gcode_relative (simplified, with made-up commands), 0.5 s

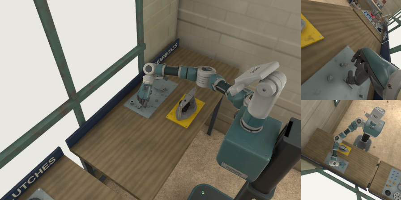R 626 -143 19, 0 0 -100, -26 97 0, 18, tips 12 23 106, 17 68 107, 7 44 74, -10 40 66, -22 39 60. Base. Camera 64 644 1091, 38 -56 -73, -83 -56 0

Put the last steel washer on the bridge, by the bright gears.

G91 G1 X-1.2 Y-0.1 Z7.8 A0.0 B0.0 C0.0 S15.1
M100 (thumb) 1.8 1.1 0.1
